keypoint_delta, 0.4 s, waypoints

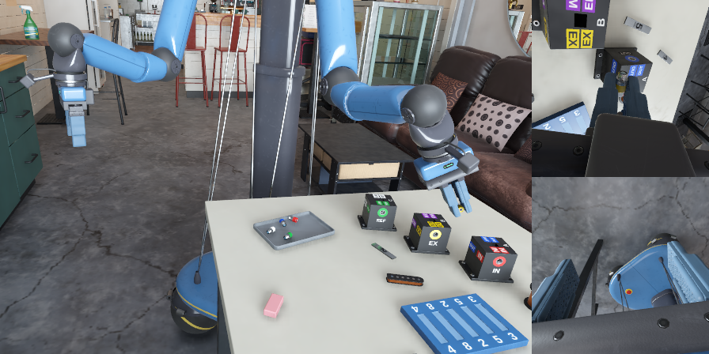R -449 314 925, -1 100 -5, -51 4 86, 94. L 400 336 683, 50 87 -2, 86 -50 -3, 11. Base. Camera 463, 2 40 92, 100 -6 0

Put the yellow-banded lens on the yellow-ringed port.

R500500500 L484545494496502500504498500 B500500500
